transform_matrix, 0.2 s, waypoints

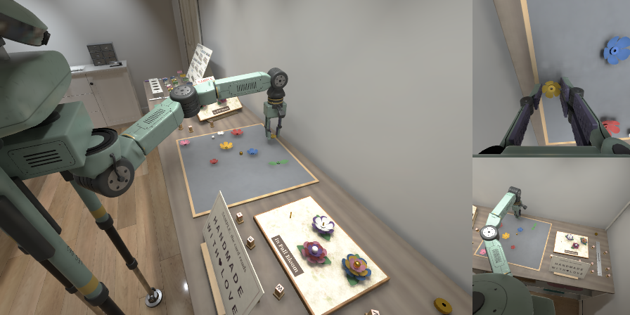R 863 176 911, 0 0 -100, -99 16 0, 33. Base. Camera 397 -567 1406, 29 76 -58, 92 -38 -4
matrix: -0.162 -0.987 -0.003 0.863 -0.987 0.162 -0.002 0.176 0.002 0.002 -1.000 0.911; gripper: 0.033
base: 0.000 0.000 0.000

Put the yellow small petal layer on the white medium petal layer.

matrix: -0.162 -0.987 -0.004 0.862 -0.987 0.162 -0.001 0.178 0.001 0.003 -1.000 0.922; gripper: 0.032
